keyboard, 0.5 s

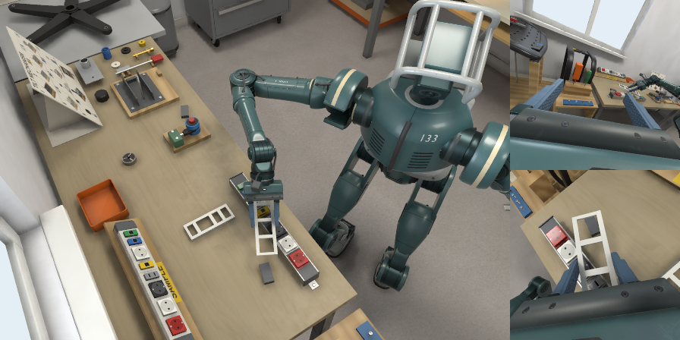R 8 1046 632, 4 79 -61, -100 1 -5, 58. L 631 856 349, -98 7 -20, -21 -15 97, 110. Base. Camera 1893, -2 78 62, 100 2 0

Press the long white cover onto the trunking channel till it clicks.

R> d41 f12 s21 q20 x7
